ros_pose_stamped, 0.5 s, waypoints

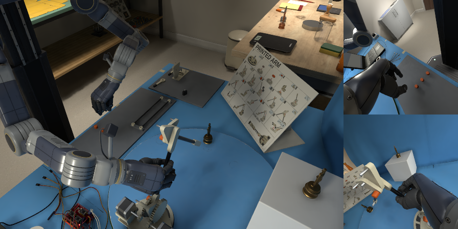R 660 -168 237, 6 85 -53, 100 -8 -2, 1, tips 15 38 124, 21 53 125, 4 54 125, -13 58 121, -27 52 109. L 271 17 142, 0 0 -100, 37 93 0, 13, tips 15 -27 124, 15 -66 126, 6 -44 74, -10 -40 66, -21 -39 59. Base. Camera 901 -576 816, -37 67 -65, 88 48 -1
right_pose: {position: {x: 0.6600, y: -0.1684, z: 0.2373}, orientation: {x: -0.647, y: -0.587, z: -0.351, w: 0.338}}
right_gripper: {position: 0.0007}
right_thumb: {thumb_x: 0.0154, thumb_y: 0.0378, thumb_z: 0.1239}
right_index: {index_x: 0.0214, index_y: 0.0528, index_z: 0.1252}
right_middle: {middle_x: 0.0041, middle_y: 0.0542, middle_z: 0.1247}
right_ring: {ring_x: -0.0129, ring_y: 0.0575, ring_z: 0.1214}
right_little: {little_x: -0.0269, little_y: 0.0523, little_z: 0.1089}
left_pose: {position: {x: 0.2712, y: 0.0170, z: 0.1418}, orientation: {x: -0.186, y: -0.983, z: 0.001, w: 0.001}}
left_gripper: {position: 0.0128}
left_thumb: {thumb_x: 0.0152, thumb_y: -0.0274, thumb_z: 0.1243}
left_index: {index_x: 0.0151, index_y: -0.0665, index_z: 0.1257}
left_middle: {middle_x: 0.0063, middle_y: -0.0439, middle_z: 0.0744}
left_ring: {ring_x: -0.0099, ring_y: -0.0404, ring_z: 0.0658}
left_little: {little_x: -0.0212, little_y: -0.0393, little_z: 0.0594}
base: {forward: 0.0000, left: 0.0000, turn_left: 0.000}

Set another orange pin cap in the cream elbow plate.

right_pose: {position: {x: 0.6598, y: -0.1683, z: 0.2375}, orientation: {x: -0.647, y: -0.585, z: -0.352, w: 0.339}}
right_gripper: {position: 0.0000}
right_thumb: {thumb_x: 0.0164, thumb_y: 0.0528, thumb_z: 0.1189}
right_index: {index_x: 0.0198, index_y: 0.0441, index_z: 0.1223}
right_middle: {middle_x: 0.0044, middle_y: 0.0497, middle_z: 0.1224}
right_ring: {ring_x: -0.0119, ring_y: 0.0555, ring_z: 0.1214}
right_little: {little_x: -0.0267, little_y: 0.0503, little_z: 0.1082}
left_pose: {position: {x: 0.2719, y: 0.0170, z: 0.0579}, orientation: {x: -0.185, y: -0.983, z: 0.001, w: 0.001}}
left_gripper: {position: 0.0127}
left_thumb: {thumb_x: 0.0155, thumb_y: -0.0282, thumb_z: 0.1242}
left_index: {index_x: 0.0150, index_y: -0.0668, index_z: 0.1257}
left_middle: {middle_x: 0.0062, middle_y: -0.0438, middle_z: 0.0744}
left_ring: {ring_x: -0.0100, ring_y: -0.0406, ring_z: 0.0654}
left_little: {little_x: -0.0210, little_y: -0.0394, little_z: 0.0593}
